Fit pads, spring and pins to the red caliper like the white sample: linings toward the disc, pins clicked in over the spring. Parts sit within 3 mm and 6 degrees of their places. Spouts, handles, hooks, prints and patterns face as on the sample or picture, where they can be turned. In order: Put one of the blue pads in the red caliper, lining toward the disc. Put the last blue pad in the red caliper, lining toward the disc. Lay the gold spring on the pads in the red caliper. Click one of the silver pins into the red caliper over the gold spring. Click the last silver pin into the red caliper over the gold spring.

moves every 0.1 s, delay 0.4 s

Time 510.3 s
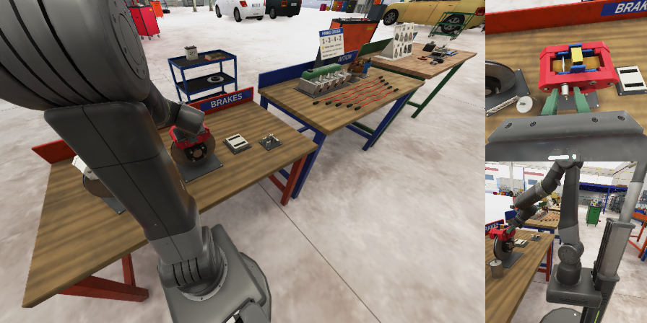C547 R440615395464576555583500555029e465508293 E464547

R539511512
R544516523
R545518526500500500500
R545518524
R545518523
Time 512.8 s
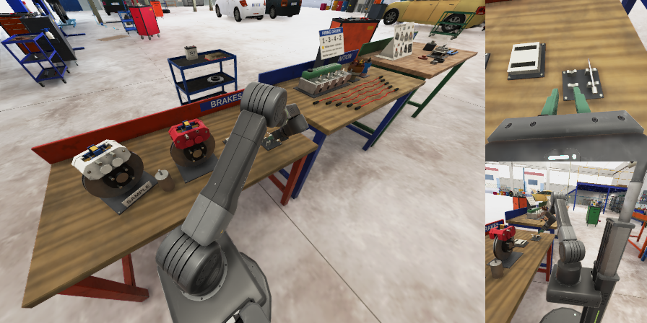C547 R546653445463575554583501556029e517555354 E464547

R496519508
R495515505
R497511503
R498508502
R498504501
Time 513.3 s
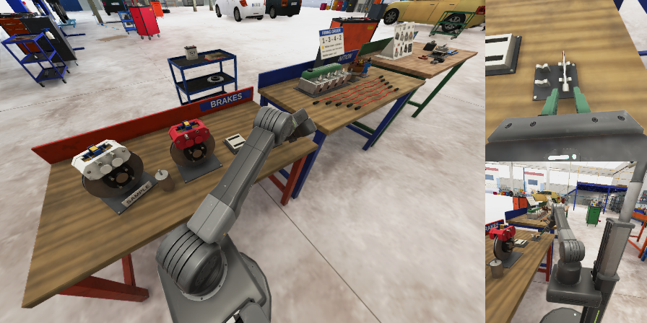C547 R559665454463575554583501556029e525575361 E464547

hold
hold
hold
hold
hold
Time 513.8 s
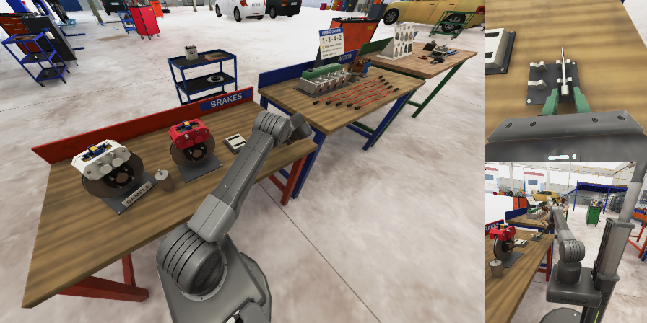C547 R557671457463575555583500556029e524579363 E464547

R499498498
hold
R500498499
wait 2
R499499499500500500471
hold
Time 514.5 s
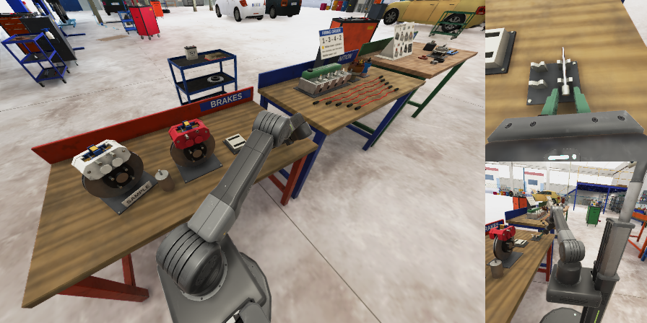C547 R557671456463575555583500555029e524579363 E464547

hold
hold
hold
hold
R500497499
R500491498
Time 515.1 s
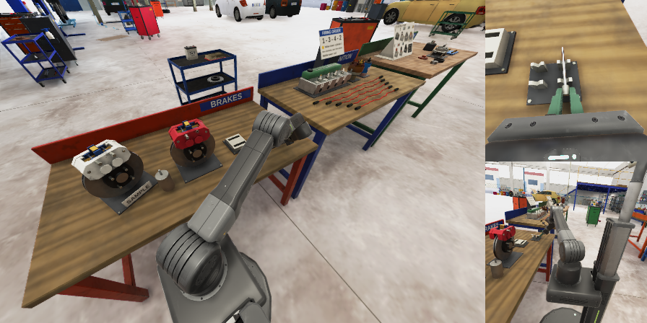C547 R557671457463575555583500556013e524579363 E464547

R500483496
R495475489
R488472481
R478473472
R470478466
R467480463
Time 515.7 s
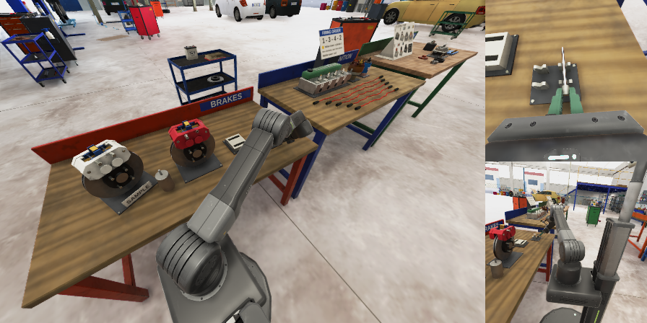C547 R557666455463575555583500555012e524577362 E464547

R466481462
R466481462
R466481463
R466480463
R466480464
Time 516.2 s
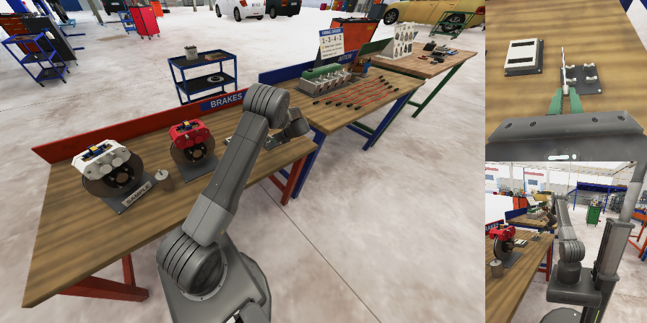C547 R544654439464575555583500555012e517553352 E464547

R465480465
R464481466
R463481468
R461480470
R460480471
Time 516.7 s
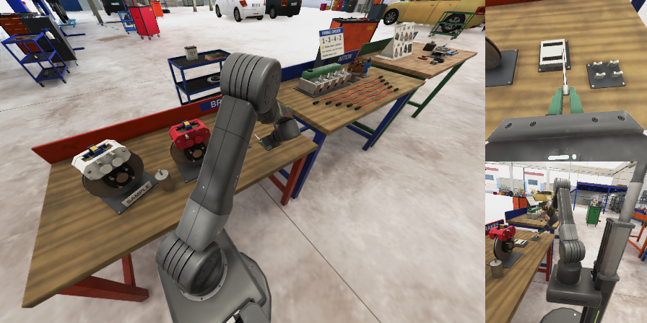C547 R526643419464575555583500555012e506533338 E464547

R459480472
R459480474
R458480475
R457481475
R456480475
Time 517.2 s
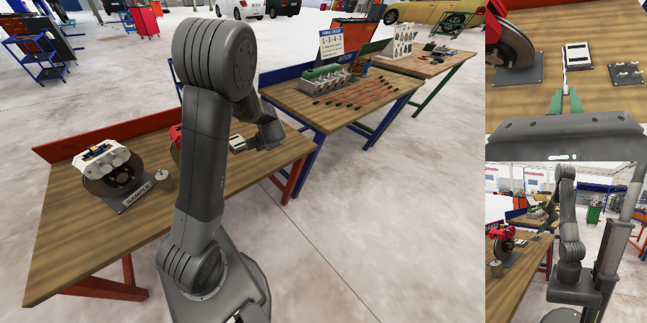C547 R506633403464575555583500555012e492519322 E464547

R456480475
R458481476
R462483478
R468485482500500501500
R478489488
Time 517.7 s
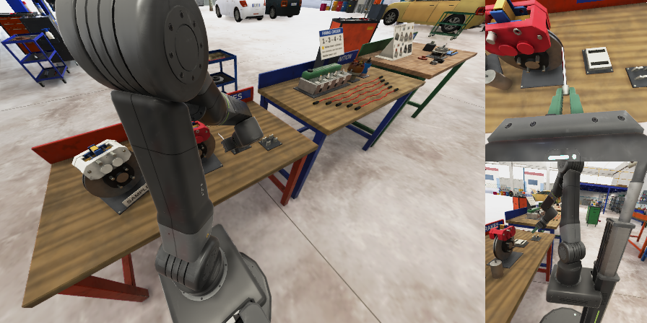C547 R483622389464575555583500555012e477510302 E464547

R487493492
R494497497
R498499499
hold
hold
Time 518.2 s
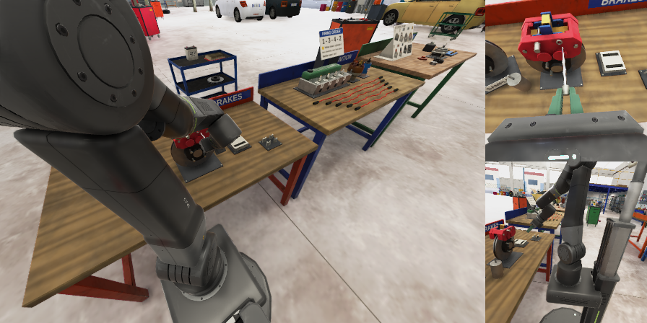C547 R467615380463575555583501555012e470507283 E464547

hold
hold
R499501500
hold
hold
R500500500
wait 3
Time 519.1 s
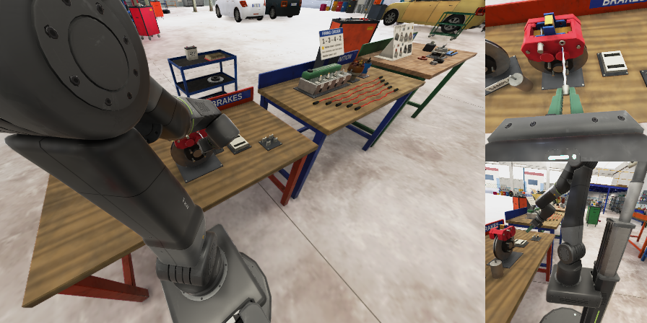C547 R466615379463575555583501555012e470506281 E464547

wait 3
R499500501
R497500503
R495500505500500499500
R494500507
R494499508
R494499509
R493500510
R493500510
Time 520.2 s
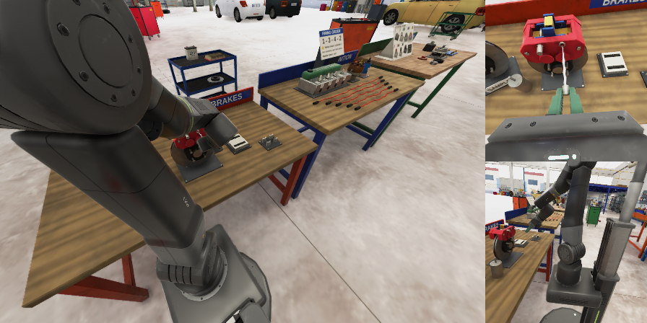C547 R465615381464575555583500555012e470507282 E464547

R492500511
R491499513
R489500516
R487500518
R487500519
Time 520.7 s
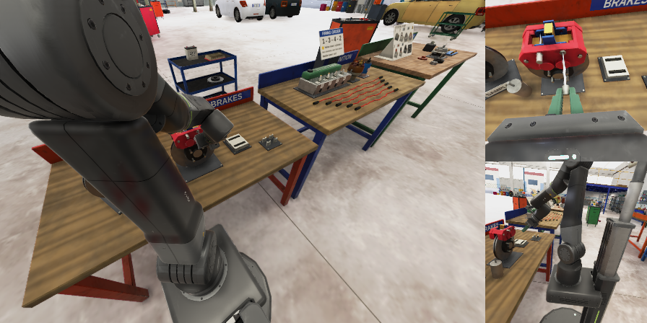C547 R462615386464575555583500555012e469507286 E464547

R486500520
R486500520
R488500519
R490500515
R491500513
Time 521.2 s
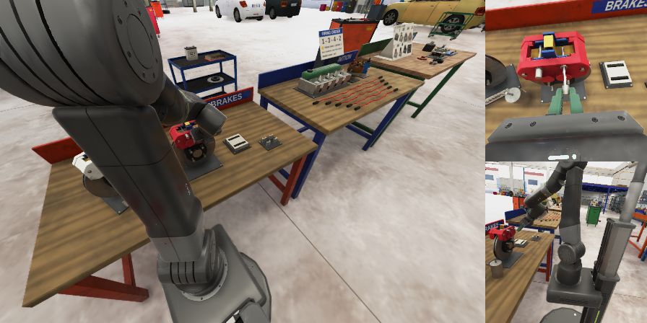C547 R456615395464575555583500555012e468507293 E464547

R493500510
R495500508
R496500505
hold
hold
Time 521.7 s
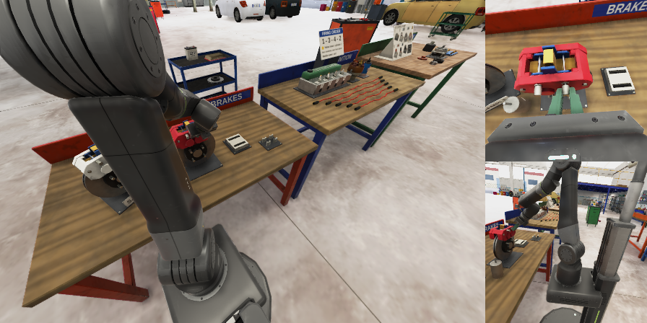C547 R451615402464575555583500555012e467509299 E464547

R496500506
R495500507
R495500508
R494500509
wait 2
R495500508
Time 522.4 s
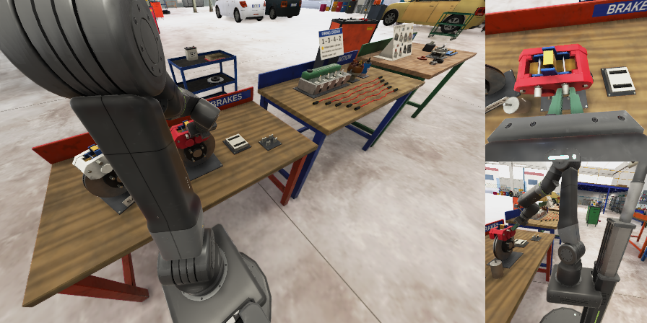C547 R450615403464576554583500555012e466509301 E464547

R496500507
R497500504
R499500502
R500500500
R500500499
hold
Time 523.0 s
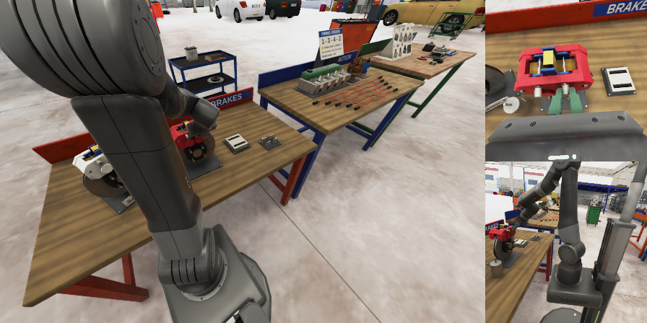C547 R450615403464576554583500555012e466509301 E464547

hold
hold
hold
R501500498
hold
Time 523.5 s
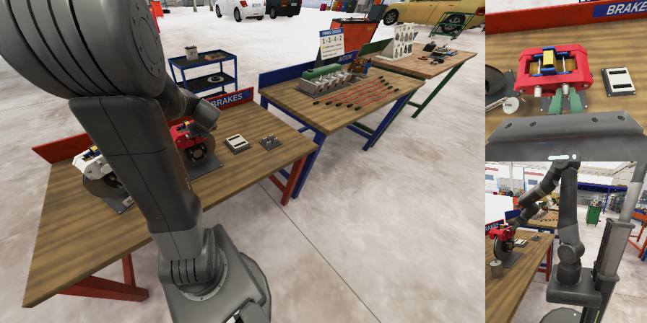C547 R451615402464575555583500555012e467509299 E464547

hold
R501499498500500500516
hold
hold
hold
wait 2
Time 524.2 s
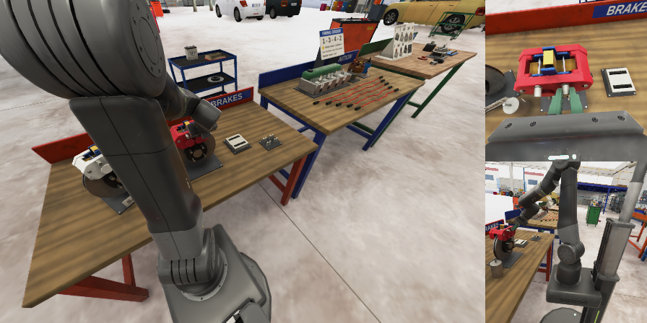C547 R451615402463575555583500555012e467509299 E464547

R502499496
R505496491
R510489484500500500522
R513482478
R514474478
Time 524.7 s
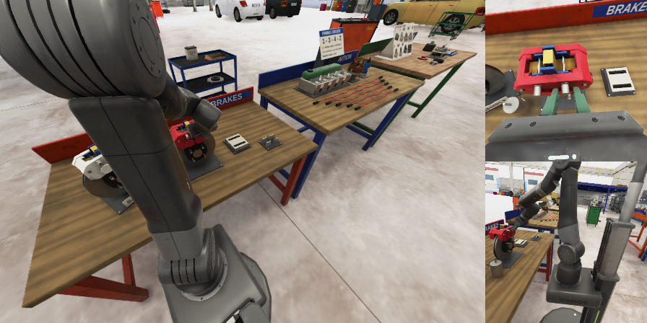C547 R451615401463575555583500555028e467509299 E464547

R511467481
R508469486
R505478491
R503488496
hold
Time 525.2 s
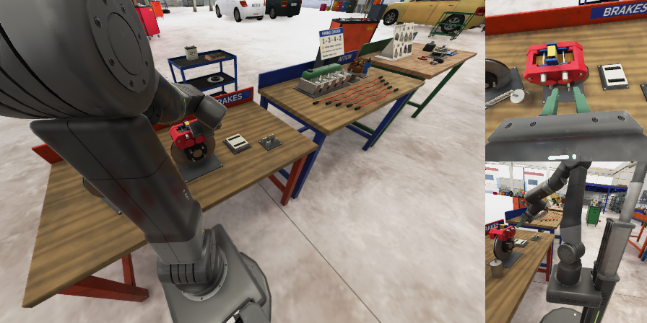C547 R457606393463575555583500555035e469507287 E464547

hold
hold
R499500499
hold
hold
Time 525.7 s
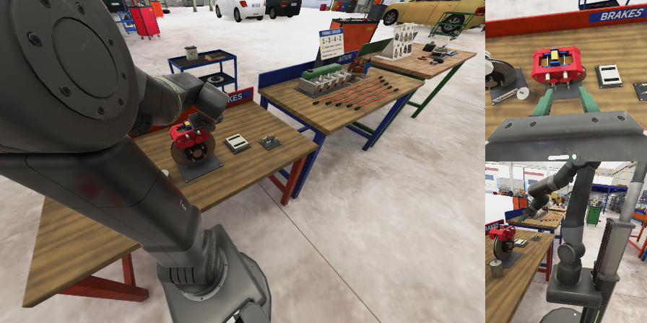C547 R460597389463575555583500555050e469506277 E464547

R498500500
hold
hold
hold
hold
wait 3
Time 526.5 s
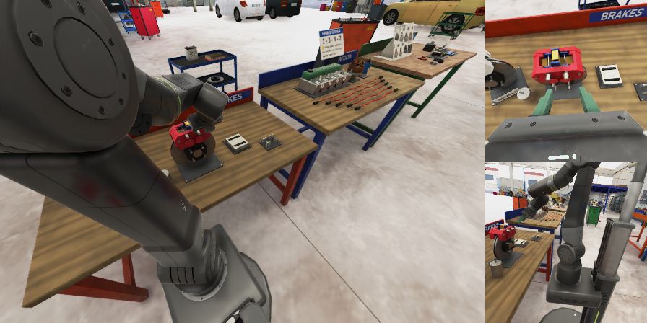C547 R459598389463575555583500555050e469506277 E464547

hold
hold
hold
hold
hold
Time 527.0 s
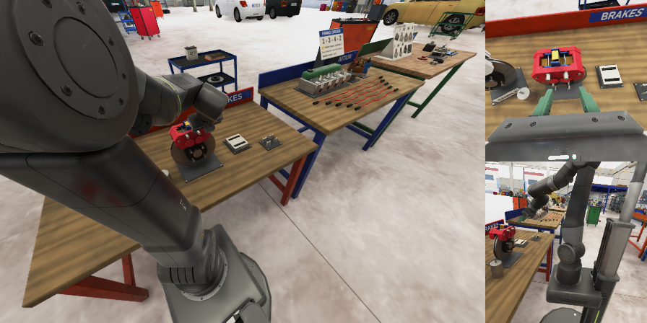C547 R459598389463575555583500555050e469506277 E464547

done
